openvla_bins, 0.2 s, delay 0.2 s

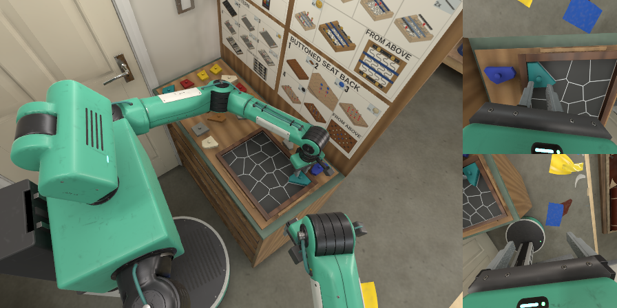R 170 246 627, 2 51 86, 44 77 -47, 110. L 265 67 983, 2 53 85, -92 34 -19, 27. Base. Camera 965, -2 -51 -86

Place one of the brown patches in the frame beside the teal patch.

128 128 128 128 128 128 255 98 103 142 129 131 132 62 128 128 128
